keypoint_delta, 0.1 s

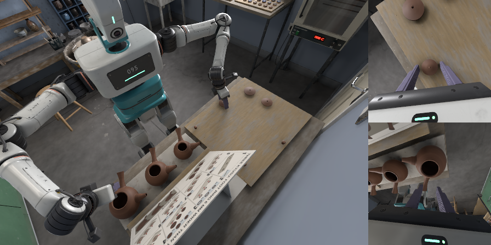R -340 639 130, -14 90 40, -94 1 -34, 45. L 172 803 652, 24 97 9, 32 0 -95, 70. Base. Camera 836, -7 84 54, 100 9 0

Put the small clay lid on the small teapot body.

R500500500 L500500499488500538513500462 B500500500
